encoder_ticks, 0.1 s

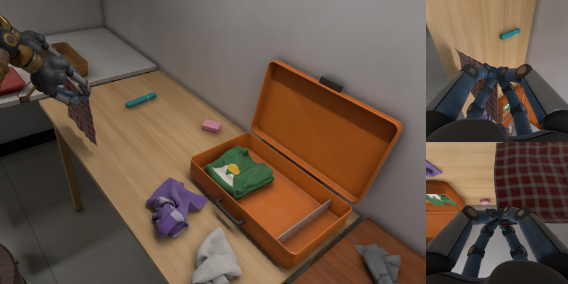R joints 56 27 -91 122 -1 -88 -1, 679 -103 265, 67 -1 -74, 53 70 47, 3, tips 0 -10 177, 10 0 177, 1 12 178, -7 1 175. L joints 47 72 -114 123 19 -78 -45, 680 126 264, 67 0 -74, 53 70 47, 0, tips 0 10 177, 10 1 176, 1 -10 177, -11 1 177. Torso joints 499. Base. Camera 369 -1096 850, 54 58 -61, 77 -63 8
2685,2357,1007,3435,2037,1044,2037,3,0,-10,177,10,0,177,1,12,178,-7,1,175,2583,2866,749,3444,2260,1165,1533,0,0,10,177,10,1,176,1,-10,177,-11,1,177,499,0,0,2048

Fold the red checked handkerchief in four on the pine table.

2692,2352,998,3428,2031,1055,2038,0,0,9,165,-18,0,157,0,-18,156,17,0,157,2581,2860,744,3436,2253,1170,1535,0,0,-9,165,-17,0,156,0,19,156,19,0,155,499,0,0,2048
